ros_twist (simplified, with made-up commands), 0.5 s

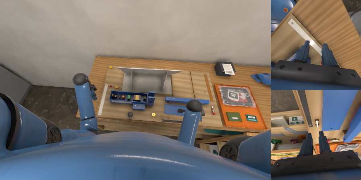R 323 -396 895, 0 -47 -88, 100 6 -4, 20. L 407 335 917, 0 0 -100, 77 63 0, 36. Base. Camera 94 5 1671, 46 4 -89, 9 -100 0

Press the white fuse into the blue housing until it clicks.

right_twist: {linear: {x: -0.001, y: -0.040, z: -0.034}, angular: {x: -0.03, y: -0.05, z: -0.09}}
right_gripper: {position: 0.020}
left_twist: {linear: {x: 0.000, y: 0.000, z: 0.000}, angular: {x: 0.00, y: 0.00, z: 0.00}}
left_gripper: {position: 0.036}
cmd_vel: {linear: {x: 0.000, y: 0.000}, angular: {z: 0.000}}
